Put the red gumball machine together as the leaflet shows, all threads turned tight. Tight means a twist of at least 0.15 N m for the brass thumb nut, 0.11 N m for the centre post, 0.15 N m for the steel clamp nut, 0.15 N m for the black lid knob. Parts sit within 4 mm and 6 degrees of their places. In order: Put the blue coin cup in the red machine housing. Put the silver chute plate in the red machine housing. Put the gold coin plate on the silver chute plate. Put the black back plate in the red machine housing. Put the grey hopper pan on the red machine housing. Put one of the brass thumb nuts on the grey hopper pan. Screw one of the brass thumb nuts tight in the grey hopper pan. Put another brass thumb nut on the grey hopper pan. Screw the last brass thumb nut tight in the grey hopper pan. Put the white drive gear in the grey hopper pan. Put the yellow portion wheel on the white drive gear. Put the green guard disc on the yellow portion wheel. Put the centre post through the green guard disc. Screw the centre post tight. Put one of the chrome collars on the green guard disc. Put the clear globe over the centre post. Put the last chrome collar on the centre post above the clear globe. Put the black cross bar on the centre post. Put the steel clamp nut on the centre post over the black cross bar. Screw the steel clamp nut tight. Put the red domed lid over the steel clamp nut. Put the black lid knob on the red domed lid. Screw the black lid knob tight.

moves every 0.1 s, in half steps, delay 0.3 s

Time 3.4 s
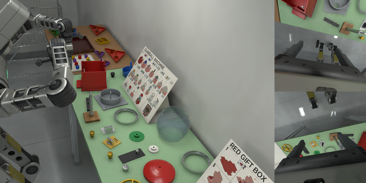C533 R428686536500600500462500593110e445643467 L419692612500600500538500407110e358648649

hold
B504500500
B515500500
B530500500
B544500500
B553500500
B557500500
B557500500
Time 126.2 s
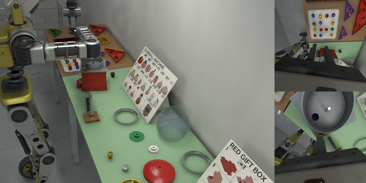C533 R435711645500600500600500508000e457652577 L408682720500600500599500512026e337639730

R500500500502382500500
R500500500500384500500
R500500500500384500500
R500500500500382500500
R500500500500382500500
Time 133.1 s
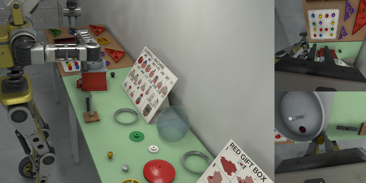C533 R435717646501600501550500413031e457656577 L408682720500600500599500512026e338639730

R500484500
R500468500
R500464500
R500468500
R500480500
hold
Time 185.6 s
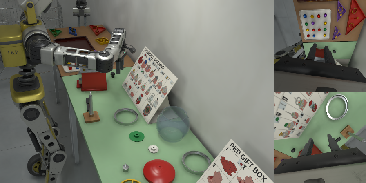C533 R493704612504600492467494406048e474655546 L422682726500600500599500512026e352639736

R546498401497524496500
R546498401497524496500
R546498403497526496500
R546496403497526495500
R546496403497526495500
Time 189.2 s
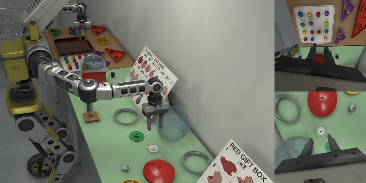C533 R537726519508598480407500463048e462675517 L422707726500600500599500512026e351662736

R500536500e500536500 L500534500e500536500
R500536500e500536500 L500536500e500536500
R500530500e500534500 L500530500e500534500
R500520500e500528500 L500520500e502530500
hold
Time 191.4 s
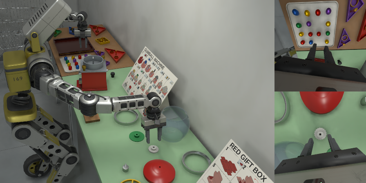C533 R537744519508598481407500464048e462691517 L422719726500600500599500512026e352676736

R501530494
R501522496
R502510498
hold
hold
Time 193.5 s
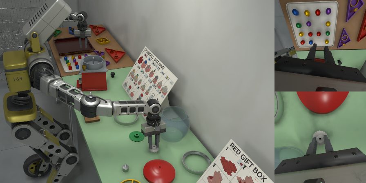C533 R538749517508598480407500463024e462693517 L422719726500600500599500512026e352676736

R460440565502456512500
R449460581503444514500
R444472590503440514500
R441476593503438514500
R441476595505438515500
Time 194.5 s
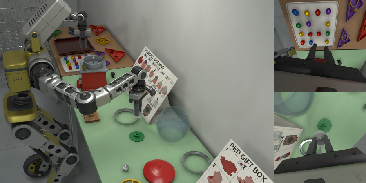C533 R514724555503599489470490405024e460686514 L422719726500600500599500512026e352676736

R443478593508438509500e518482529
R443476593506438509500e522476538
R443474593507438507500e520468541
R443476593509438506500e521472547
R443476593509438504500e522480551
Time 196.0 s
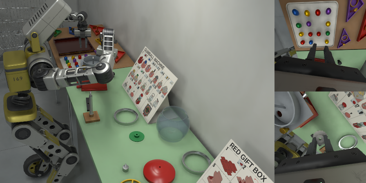C533 R467704632492599508599509493024e473670558 L422719726500600500599500512026e352676736

R448480586514442497500
R451484581513448495500
R458494567511456496500
R468502553509466496500
R483512530506480499500
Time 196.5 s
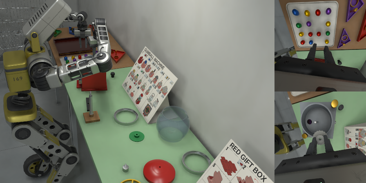C533 R452698656488598514588504548024e470668581 L422719726500600500599500512026e352676736

R494520509
R498516500
R500506500
hold
hold
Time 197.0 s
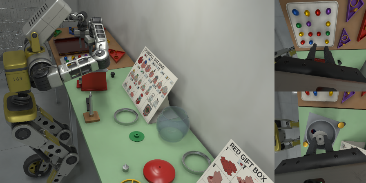C533 R447701663487598516578500562024e468670587 L422719726500600500599500512026e352676736

hold
R502502500
R502504500500500498500
R502506500
R502506500
R502508500
R500508500
R498508500
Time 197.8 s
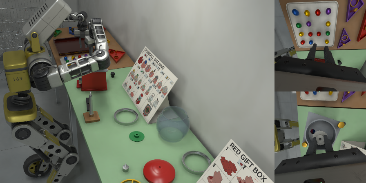C533 R447702663488598516579500562024e468671587 L422719726500600500599500512026e352676736

R500508500
hold
R500502500
hold
hold
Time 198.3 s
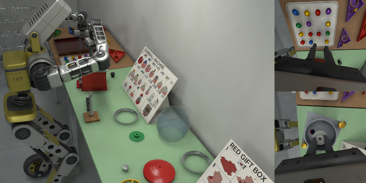C533 R447705663488598516579500562024e468672587 L422719726500600500599500512026e352676736

R500520500
R500540500
R500548500502500502500
R498548500
R500540500
R500528500
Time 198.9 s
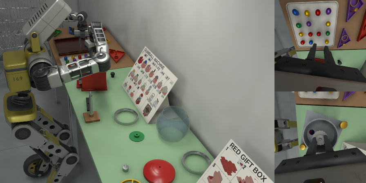C533 R447710663487598516579500562024e470676586 L422719726500600500599500512026e352676736

R500514500
hold
hold
R500500500500500500514
hold
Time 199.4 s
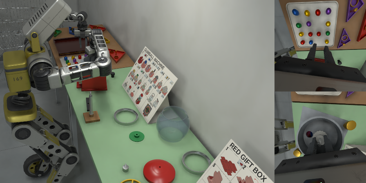C533 R447718663487598517579500562024e470679585 L422719726500600500599500512026e352676736

hold
hold
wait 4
R500478500
R500452500
R500428500
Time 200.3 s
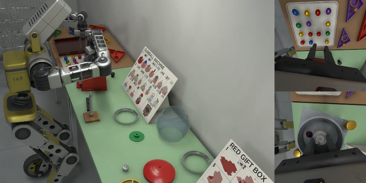C533 R447718663487598517579500562038e470679585 L422719726500600500599500512026e352676736

R501414494
R511414471498500498500
R522428447
R533460420495500497500
R540490402493500495500e517486411
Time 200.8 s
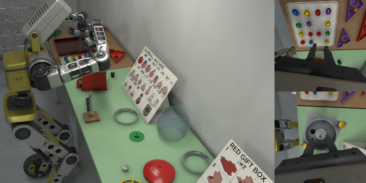C533 R448699661487598517579500562038e469669585 L422719726500600500599500512026e352676736

R543504396493500497500e512486398
R543506396493500497500e506492399
R543506396493500497500e498492398
R543506396493500495500e492496400
R543506396495502495500e487504405
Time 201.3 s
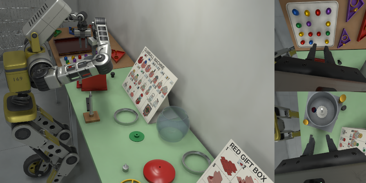C533 R459695635491599512579500562038e472666561 L422719726500600500599500512026e352676736

R543506396493502497500e479500406
R543506396493500497500e474504411
R541504396493500495500e471510416
R543504396493500495500e464504420
R543504398493500497500e463508426
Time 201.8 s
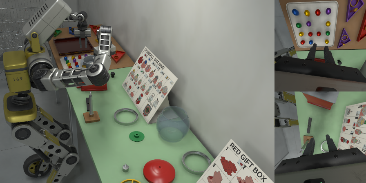C533 R471696606494600507579500561038e468666534 L422719726500600500599500512026e352676736

R541504400495502497500
R540506404495502495500
R534506416495500495500
R527504429495500497500
R520502447496500499500
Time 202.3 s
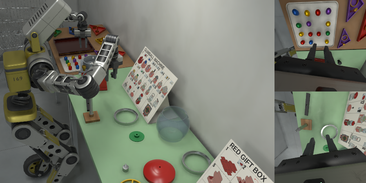C533 R482698578498600503580500561038e458670515 L422719726500600500599500512026e352676736

R515502464496500499500
R509500482
R503500493
hold
hold
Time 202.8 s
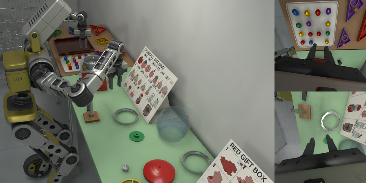C533 R487698565500600500579500561038e454673509 L422719726500600500599500512026e352676736

R507508482498502498510
R515516460495504497500
R522526437493506497500
R529532419491506498500
R533536408489506496500
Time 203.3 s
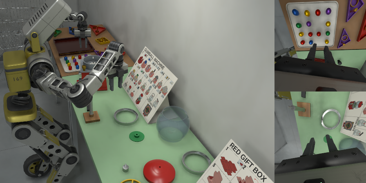C533 R489700561501600498580500559038e452675507 L422719726500600500599500512026e352676736

R534538404489508494500
R536538401489508494500
R535538399489508494500
R534538402489508494500
R534538402489506494500
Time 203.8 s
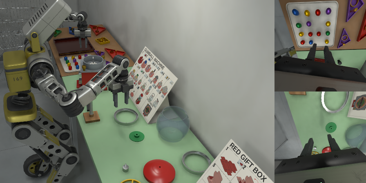C533 R498710536504599489584503554048e444681499 L422719726500600500599500512026e352676736

R536538401488506492500
R536538401488508492500
R536538401488508492500
R536538401488508492500
R536538401490508492500
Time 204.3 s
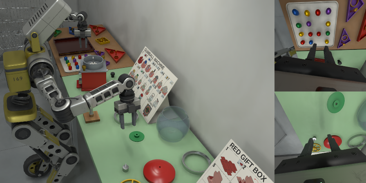C533 R507721509509597478588503547048e438685495 L422719726500600500599500512026e352676736

R536538403490506492500
R536538405490506492500
R537536409490506492500
R533530420491506494500
R528526433493506493500e523494516 Le500500498
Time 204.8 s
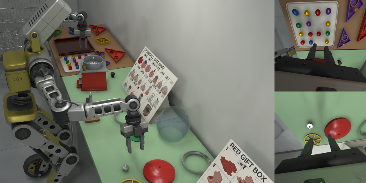C533 R517731481513594468591502541048e438686495 L422719726500600500599500512026e352676736

R522520449495504495500
R517510462495502495500
R509508482
R503502495
hold
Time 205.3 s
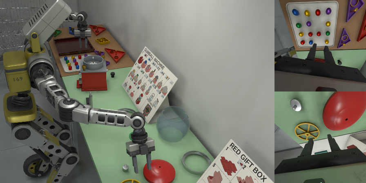C533 R523738464515591461593500537048e444686499 L422719726500600500599500512026e352676736

hold
B495500500
B483500500
B469500500
B463500500
B469500500
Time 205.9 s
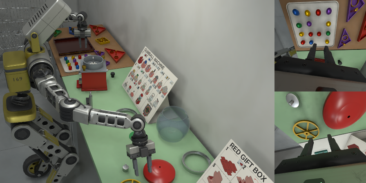C533 R521738462515591461593500537048e441686498 L420720725500600500599500512026e349676735

B484500500
hold
hold
hold
hold
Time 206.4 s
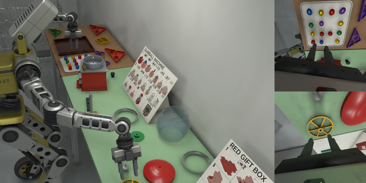C533 R509738457516591461593500537048e430686493 L408719720500600500599500512026e337676730

hold
R500512500
R500524500
R500524500
R500518500
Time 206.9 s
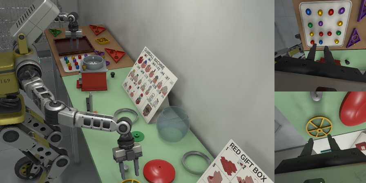C533 R510739457516591461593500537048e430686493 L408719720500600500599500512026e338676730

R500510500
hold
hold
R500500500
hold
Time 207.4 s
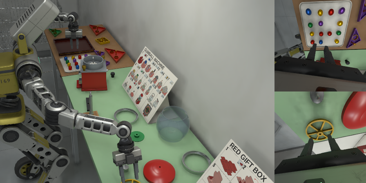C533 R510743457516591461593500537048e430687493 L408719720500600500599500512026e338676730

hold
R503514493
R504528487498498502500
R505536485
R505534485
R506526487
R504518491
R502510498
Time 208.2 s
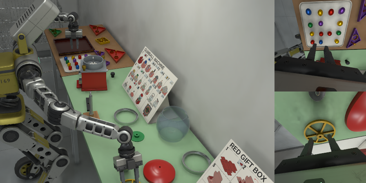C533 R511750454515591460593501538048e434689496 L408719720500600500599500512026e338676730

hold
R500500500
hold
R500500500500500498460
R500500500500500500460
R500500500500500500460
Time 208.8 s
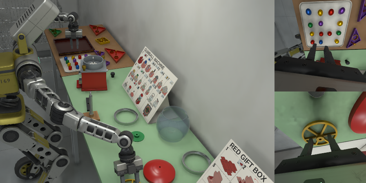C533 R511753453515591460593501538048e435690497 L408719720500600500599500512026e338676730

R500500500500500500490
R500500500500500500490
R500500500500500500490
hold
hold
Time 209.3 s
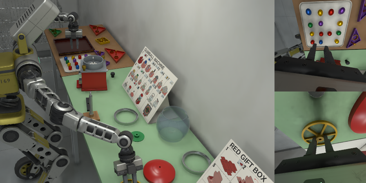C533 R511753453516590460593500538024e435690497 L408719720500600500599500512026e338676730

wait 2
R498480502
R498458509
R492444532
R485442558
R481452581
R476470596
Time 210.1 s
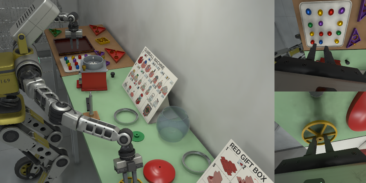C533 R511747455516590460593500538024e432687494 L408719720500600500599500512026e338676730

R476488605
R474498607502502502500
R474502607
R472506607
R474512607
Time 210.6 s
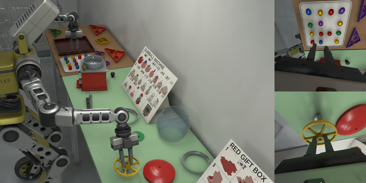C533 R505737479516590460593500538024e425687490 L408719720500600500599500512026e338676730

R474518607
R474522607e528492519 Le500502500
R476524605
R477522598
R477524590
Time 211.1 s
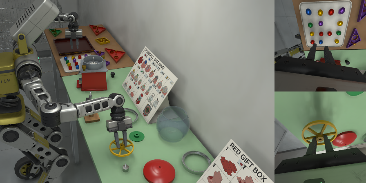C533 R497740508516591460593500537024e429686492 L408719720500600500599500512026e338676730

R482522575
R487520558
R492520534
R496522513
R498516500
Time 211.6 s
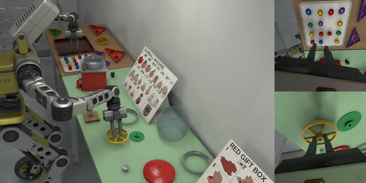C533 R492746532515591460593500537024e438686500 L408719720500600500599500512026e338676730

hold
hold
hold
hold
R502502500500502498500
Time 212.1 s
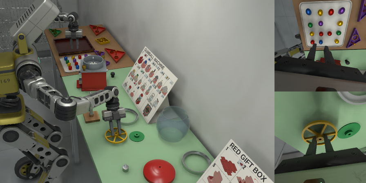C533 R491750535515591461593500537024e439687501 L408719720500600500599500512026e338676730

R502504502
R500506502
R500508500
R500510500
R500512500
R500508500
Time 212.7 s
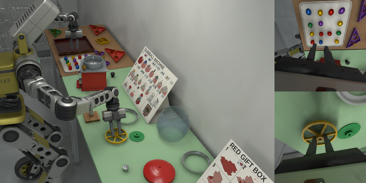C533 R491751535516591461593500536024e439687501 L408719720500600500599500512026e338676730

hold
R500502500
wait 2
R500502500502500500513
hold
R500502500500500498500
hold
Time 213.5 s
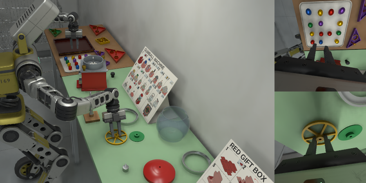C533 R491753535515591461593500536036e440688501 L408719720500600500599500512026e338676730

hold
hold
R497482507500500500510
R495462515502500502500
R497444515511500504500
R497440507522500508500
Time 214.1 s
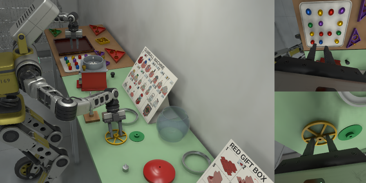C533 R491752535516590460593500536040e440687501 L408719720500600500599500512026e338676730

R499458496535500513500
R502482491544502518500
R504498491542502516500
R505506493533500512500
R502516498520500506500
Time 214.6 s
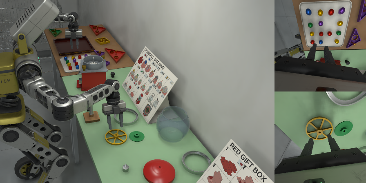C533 R490740537508598480593500536047e434685496 L408719720500600500599500512026e338676730

R500522498507500503500
R500516498
hold
hold
hold
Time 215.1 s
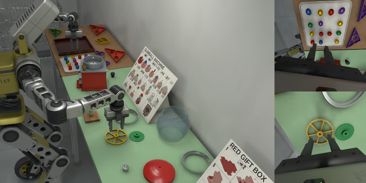C533 R491743536500600501593500536047e432687494 L408719720500600500599500512026e338676730

hold
R498516502
R498532502498500500500
R498538500
R500538500e502498502 Le502500500
R500530500
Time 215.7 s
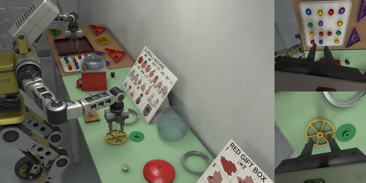C533 R491747536500600500593500536047e432687495 L408719720500600500599500512026e338676730

R500520500
hold
R500504500
hold
hold
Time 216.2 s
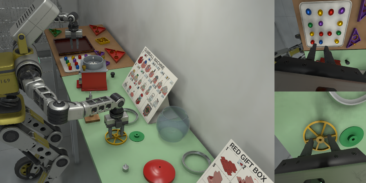C533 R491754536500600500593500536047e433687495 L408719720500600500599500512026e338676730

R500502500500500500460
R500502500500500500460
R500502500500500500460
R500502500500500500490
R500502500500500500490
R500502500500500500490
hold
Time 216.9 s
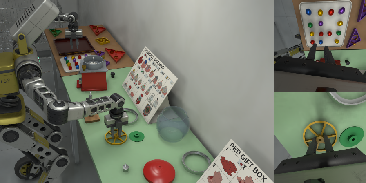C533 R491753536500600500593500536024e433687495 L408719720500600500599500512026e338676730

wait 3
R500482502
R498462509500502500500
R489454535500514500500
R478456565500526500500
R472456583500534500500
R471454589500536500500
R469456592500538502500
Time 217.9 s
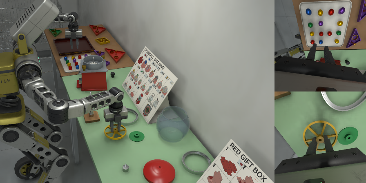C533 R488745544500600500597500526024e434686496 L408719720500600500599500512026e338676730

R470458594502538502500e539478541
R470458594502538500500e537474544
R469456592500538500500e538474550
R469456592500538500500e540476559
R469456592500538500500e537472562
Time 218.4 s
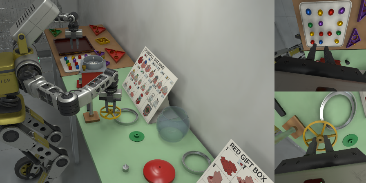C533 R480733569500600500600500491024e444681506 L408719720500600500599500512026e338676730

R469458592500538500500e534468569
R469458592502538500500e529464574
R469456592502538500500e525466577
R469456592502538502500e520466582
R470456594500538502500
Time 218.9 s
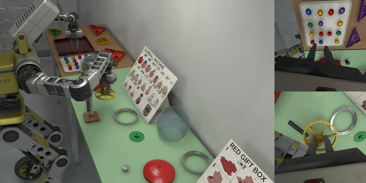C533 R471721594500600500590500456024e454672525 L408719720500600500599500512026e338676730

R469458592500538500500
R469458592500538498500
R469458592502538500500
R470458594502536500500
R470462594500538500500
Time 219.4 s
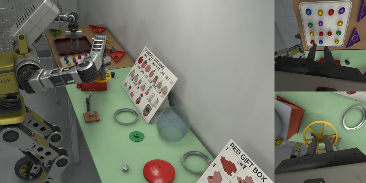C533 R462709620500600499569500427024e457663549 L408719720500600500599500512026e338676730

R468468596500540500500
R468474596502538500500
R469484592502536500500
R472494585502534500500
R476500572502530500500
